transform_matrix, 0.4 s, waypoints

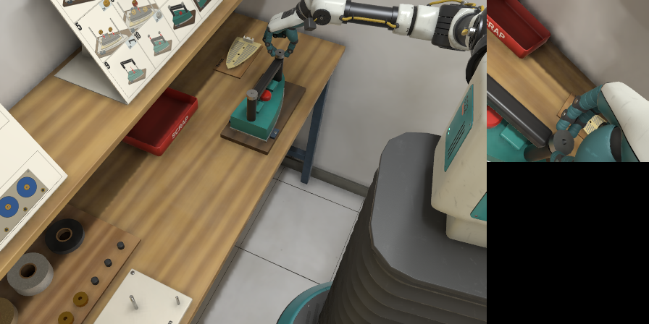R 443 -520 175, -1 0 -100, 100 0 -1, 22, tips 15 27 124, 24 63 125, 6 64 125, -10 40 61, -21 40 55. Base. Camera 242 524 1035, 17 -59 -79, -96 -29 1
matrix: 0.005 1.000 -0.005 0.443 1.000 -0.005 -0.001 -0.520 -0.001 -0.005 -1.000 0.175; gripper: 0.022; thumb: 0.015 0.027 0.124; index: 0.024 0.063 0.125; middle: 0.006 0.064 0.125; ring: -0.010 0.040 0.061; little: -0.021 0.040 0.055
base: 0.000 0.000 0.000

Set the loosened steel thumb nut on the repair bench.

matrix: -0.529 0.849 -0.005 0.443 0.849 0.529 -0.004 -0.521 -0.001 -0.006 -1.000 0.175; gripper: 0.007; thumb: 0.016 0.042 0.120; index: 0.023 0.056 0.123; middle: 0.006 0.056 0.122; ring: -0.010 0.040 0.058; little: -0.021 0.041 0.052
base: 0.000 0.000 -0.001
